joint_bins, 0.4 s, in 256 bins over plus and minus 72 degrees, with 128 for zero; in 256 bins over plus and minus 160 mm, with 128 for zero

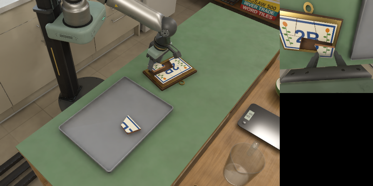R joints -122 -55 -127 82 -40 76 25, 535 -254 63, -18 9 -98, -42 -91 -1, 51. Torso joints 513. Camera 694 -1129 864, -16 64 -75, 96 27 2

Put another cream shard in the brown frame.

126 125 127 125 129 130 131 99 128
